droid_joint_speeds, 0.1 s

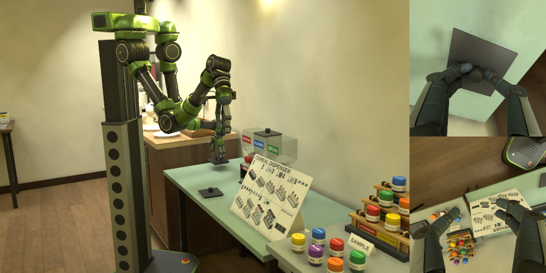R joints 23 33 107 -25 -105 -154, 563 -470 1221, 0 1 -100, -45 89 1, 65, tips 0 -41 145, 12 40 146, -12 40 146. L joints 45 -1 82 -39 -90 -75, 276 514 812, 0 -1 -100, -84 54 0, 17, tips 0 16 145, 12 -18 146, -12 -17 147. Torso joints 764. Base. Camera 886 -1807 1494, -28 94 -22, 96 28 -4

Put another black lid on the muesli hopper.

[0.00, 0.00, 0.00, 0.00, 0.00, 0.00, 0.49, 0.000, 0.000, 0.000, 0.000, 0.000, 0.000, 0.000, 0.000, 0.000, -0.35, -0.10, 0.66, -0.02, -0.28, -0.59, 0.99, 0.000, -0.017, -0.009, 0.000, 0.010, 0.000, 0.000, 0.010, -0.010, 0.000, 0.000, 0.000, 0.00]
